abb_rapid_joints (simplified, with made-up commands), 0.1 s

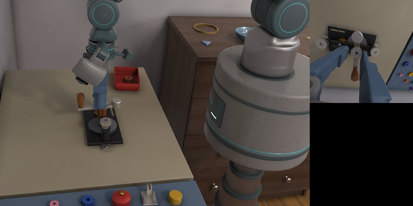R joints -11 35 114 8 29 3, 516 109 98, 0 7 -100, -1 100 7, 35. Torso joints 257. Base. Camera 523 991 652, -15 -84 -52, -99 11 10
MoveAbsJ [-10.7,35.4,114.3,8.1,29.4,3.1], v10, fine, tool0;
g_MoveTo 35.2;
Set_torso [257.0];
Set_base [0.0,0.0,0.0];

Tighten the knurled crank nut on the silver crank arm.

MoveAbsJ [-11.2,35.5,114.1,7.4,31.5,-23.3], v50, fine, tool0;
Set_base [-0.1,0.0,0.0];
